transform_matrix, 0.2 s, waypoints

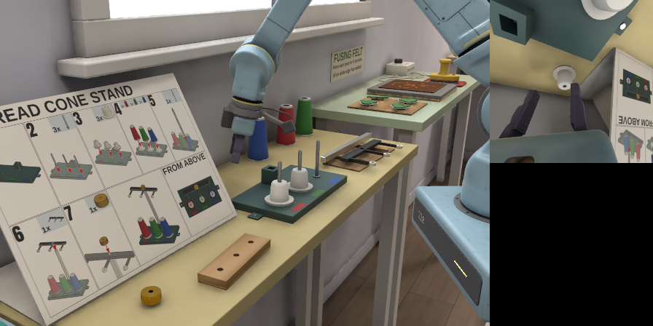R 524 -192 94, 21 2 -98, -6 100 1, 52. Camera 504 806 420, 0 -95 -32, -100 0 -1
matrix: -0.976 -0.060 0.209 0.524 -0.057 0.998 0.023 -0.192 -0.210 0.011 -0.978 0.094; gripper: 0.052

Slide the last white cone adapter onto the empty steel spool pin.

matrix: -0.954 -0.176 0.243 0.548 -0.171 0.984 0.043 -0.193 -0.247 0.000 -0.969 0.089
